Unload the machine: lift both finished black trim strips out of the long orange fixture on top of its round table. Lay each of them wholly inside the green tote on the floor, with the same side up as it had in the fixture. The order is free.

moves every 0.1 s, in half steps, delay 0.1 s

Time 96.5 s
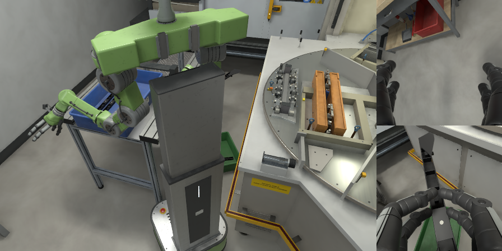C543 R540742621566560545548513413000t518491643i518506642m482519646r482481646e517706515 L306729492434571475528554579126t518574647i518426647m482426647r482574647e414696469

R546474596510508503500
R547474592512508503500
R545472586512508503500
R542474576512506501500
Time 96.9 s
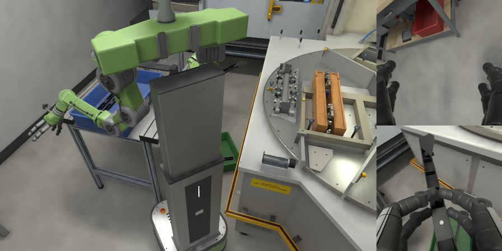C543 R551737642568558544541519411000t518491643i518506642m482519646r482481646e517701535 L306729492434571475528554579126t518574647i518426647m482426647r482574647e414696469

R537476565512504501500
R530480555510502501500
R523482542508502501500
R514488527506502500500
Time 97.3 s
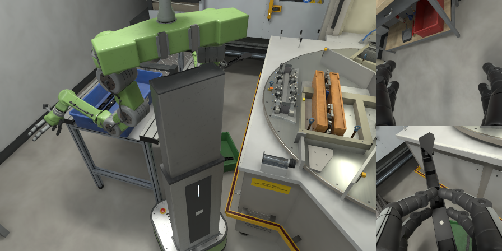C543 R559732656570555545538525411000t518491643i518506642m482519646r482481646e519693549 L306728492434571475528554579126t518574647i518426647m482426647r482574647e414696469

R503496510504500500500
hold
hold
R498498498
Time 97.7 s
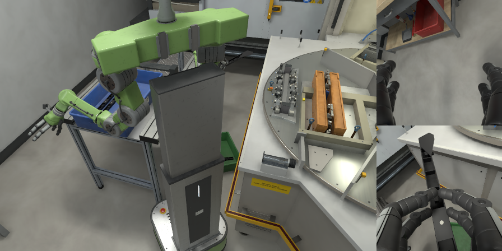C543 R560731658570554546538527411000t518491643i518506642m482519646r482481646e519691552 L306728492434571475528554579126t518574647i518426647m482426647r482574647e414696469

hold
hold
R500500498 L500500498
R500504498 L500504498
R500510498e500512502 L500512498e498512502
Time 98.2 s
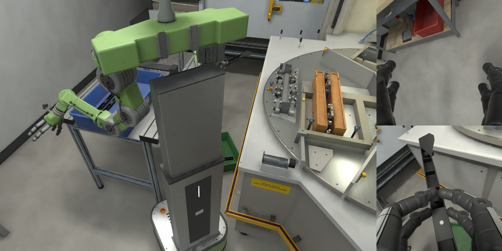C543 R560731658570554546538527411000t518491643i518506642m482519646r482481646e519691552 L306729492434571475528554579126t518574647i518426647m482426647r482574647e414696469

R500516498e500522500 L502518498e498522502
R500522498e500528500 L502524498e498528502
R500526498e500530502 L500528498e498530502
R500536496e500536502 L500536498e498538502
